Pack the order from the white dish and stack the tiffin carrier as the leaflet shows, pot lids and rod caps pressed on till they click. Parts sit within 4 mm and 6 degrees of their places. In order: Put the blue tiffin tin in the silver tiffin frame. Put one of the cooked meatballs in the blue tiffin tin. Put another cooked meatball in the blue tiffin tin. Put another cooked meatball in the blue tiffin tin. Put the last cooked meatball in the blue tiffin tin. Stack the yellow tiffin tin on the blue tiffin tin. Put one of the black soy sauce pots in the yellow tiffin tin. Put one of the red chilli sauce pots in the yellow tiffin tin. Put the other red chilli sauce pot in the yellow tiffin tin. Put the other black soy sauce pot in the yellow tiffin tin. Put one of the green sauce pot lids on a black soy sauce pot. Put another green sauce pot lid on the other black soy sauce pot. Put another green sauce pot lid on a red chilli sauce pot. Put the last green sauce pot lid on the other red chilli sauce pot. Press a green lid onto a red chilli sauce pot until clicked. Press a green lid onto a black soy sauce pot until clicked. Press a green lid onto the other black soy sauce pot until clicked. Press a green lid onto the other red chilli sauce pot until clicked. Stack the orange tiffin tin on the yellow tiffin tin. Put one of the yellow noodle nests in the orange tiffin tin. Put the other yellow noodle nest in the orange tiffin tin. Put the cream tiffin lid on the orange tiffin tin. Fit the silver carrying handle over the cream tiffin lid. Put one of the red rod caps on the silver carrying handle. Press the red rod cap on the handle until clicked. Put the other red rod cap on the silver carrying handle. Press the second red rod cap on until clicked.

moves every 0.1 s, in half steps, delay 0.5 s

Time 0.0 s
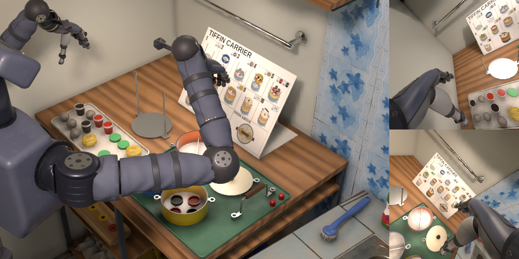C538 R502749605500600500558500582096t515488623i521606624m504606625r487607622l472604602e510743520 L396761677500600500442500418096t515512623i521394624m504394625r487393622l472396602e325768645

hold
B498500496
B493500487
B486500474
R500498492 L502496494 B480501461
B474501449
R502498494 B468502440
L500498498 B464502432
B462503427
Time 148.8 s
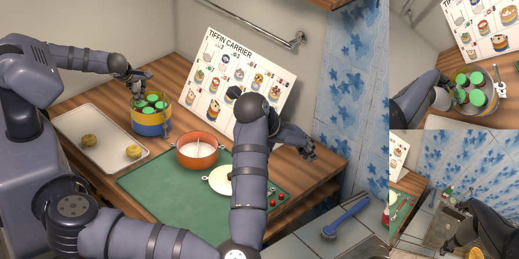C538 R546734514500600500588500547096t515488623i521606624m504606625r487607622l472604602e515728433 L447801670500600500463500407003t515467624i516440625m507456574r490460566l479461559e360734634

L543468480
L516490493500498500500
hold
hold
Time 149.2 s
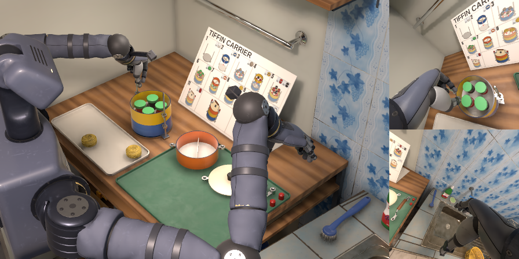C538 R546734513500600500588500547096t515488623i521606624m504606625r487607622l472604602e515728433 L451782668501600501468501405004t515467624i516440625m507456574r490460566l479461560e361731634

hold
hold
Lt500502501i500496501m500500502
Lt499512502i500487503m499499512r500501505l500500501
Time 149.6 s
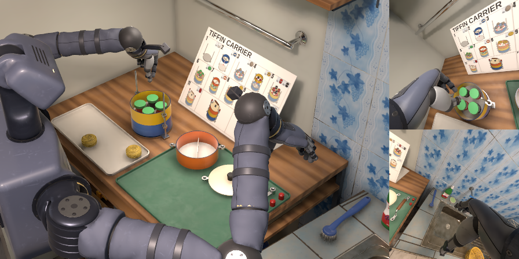C538 R546734513500600500588500547096t515488623i521606624m504606625r487607622l472604602e515728433 L459776664500600500471500404004t515467624i516440625m507456574r490460566l479461560e370733636

L498500500t500524502i501472502m498485536r499498527l501502516
Lt500536499i503466499m496454546r496470551l499488540
Lt501530498i505476498m499442534r496444547l494455545
Lt501518497i504483496m500456512r498439523l492435522
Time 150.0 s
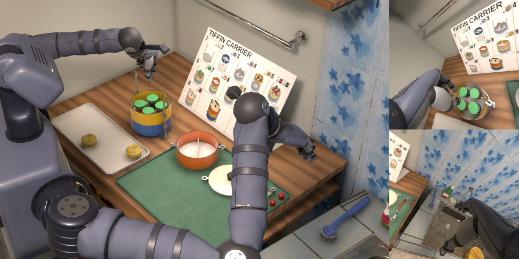C538 R546734514500600500588500547096t515488623i521606624m504606625r487607622l472604602e515728433 L459776664501600500471500404004t515467624i516440625m507456574r490460566l479461560e370733636

Lt500510498m501482501r501469504l495455502
Lm500493499r501487498l500482495
Lr500493499l500492496
L502500498t500496501i501500500m500502500r500501499l500501500
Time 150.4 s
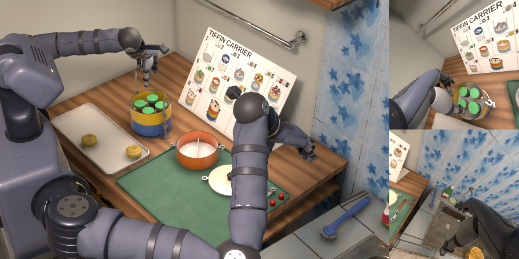C538 R546734514500600500588500547096t515488623i521606624m504606625r487607622l472604602e515728433 L459776664501600500471500404067t515498626i518406627m504426621r488445611l479457593e370733636

L522496489500498500500t500487501i500509500m500512500r500512500l500509504
L545494478500494502500t500485501i500509500m500512500l500507503e552506506
L569506467500492502500t500487500i500509499m500511500r500512500l500505502e574514505
L580522462500490500500t500488500i500509499m500512500r500512500l500510502e588522500
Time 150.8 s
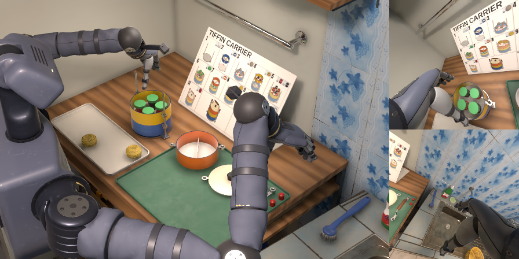C538 R546734514500600500588500547096t515488623i521606624m504606625r487607622l472604602e515728433 L459776664501600500471500404096t515512623i521398625m504395625r487398622l472400605e370733636

L584536458500490500500t500487500i500511500m500512500r500512500l500518502e594528494
L582540460500490500500t500488500i500512500m500512500r500512500l500515501e594528488
L578546460500490500500t500490500i500512500m500512500r500512500l500512500e589528482
L572554463500490500500t500491500i500512500m500512500r500512500l500512500e579526478
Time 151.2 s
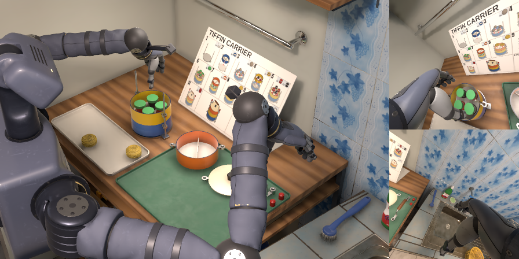C538 R546734514500600500588500547096t515488623i521606624m504606625r487607622l472604602e515728433 L465775661500600500474500404076t515498624i521407626m504406625r487408622l472406607e375734636

L563566469502490500500t500491500i500512500m500512500r500512500l500510500
L551578476502490500500t500490500i500511500m500511500r500506500
L535586482500492500500t500496500i500506500m500506500r500504500
L522584489500492498500t500496500i500503500m500503500
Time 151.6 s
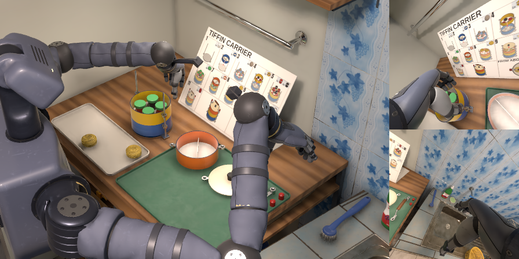C538 R546734514500600500588500547096t515488623i521606624m504606625r487607622l472604602e515728433 L483783652500600500481500402046t515483624i521421625m504421625r487423622l472424609e394739635

L510574494500492498500t500497499i500502499m500501499
L502560498500494500500t500499500i500501500m500501500
L500536500t500497500i500502500m500501500
Lt500494498i500503499m500502499
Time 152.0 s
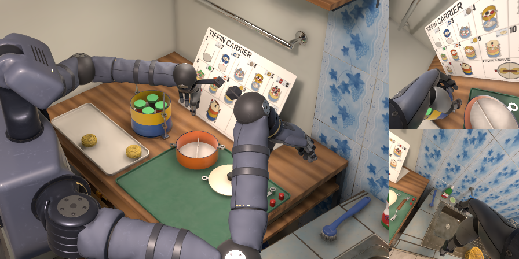C538 R546734513500600500588500547096t515488623i521606624m504606625r487607622l472604602e515728433 L495798646499600500488500401020t515472625i521436626m504436626r487436622l472435609e410746630

Lt500499500i500499500m499500500
Li500498500m500499500
L498500500
hold
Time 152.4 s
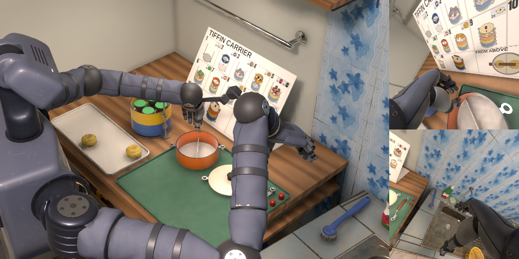C538 R546734514500600500588500547096t515488623i521606624m504606625r487607622l472604602e515728433 L497813645499600500493499400016t515469624i521438625m504438625r487437622l472435609e415753625

L500506500
L500522500502498498500e502502498
L500534498
L500532498
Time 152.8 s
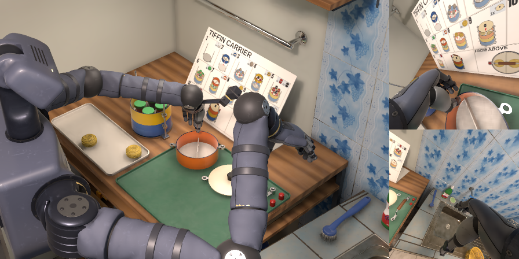C538 R546734514500600500588500547096t515488623i521606624m504606625r487607622l472604602e515728433 L497813645499600500493500400014t515467624i521438625m504438625r487437622l472435609e415754625

L500524500
L500512500
hold
hold
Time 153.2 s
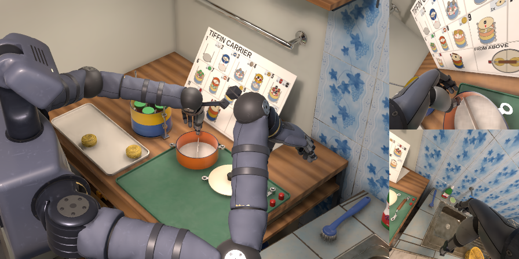C538 R546734513500600500588500547096t515488623i521606624m504606625r487607622l472604602e515728433 L497817645500600501494501400015t515468624i521438625m504438625r487437622l472435609e415754624

hold
Lt500495500i500504500m500505500r500506500l500505500
hold
Lt500495500i500504500m500505500r500506500l501506500
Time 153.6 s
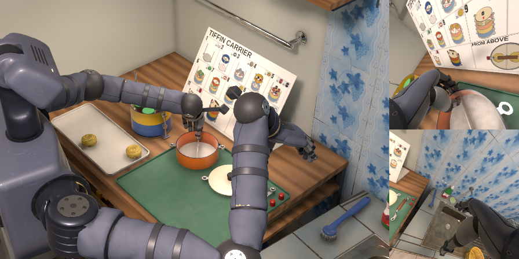C538 R546734514500600500588500547096t515488623i521606624m504606625r487607622l472604602e515728433 L497821645500600501494501400015t515468624i521438625m504438625r487437622l472435609e416756623

Lt500496500i500504500m500505500r500506500l501506500
Lt500496500i500504500m500505500r500506500l500505500
Lt500495500i500504500m500505500l500505500
L500488500i500505500m500501500
L500458500t500495498i500502499m500502499r500503500l500504500
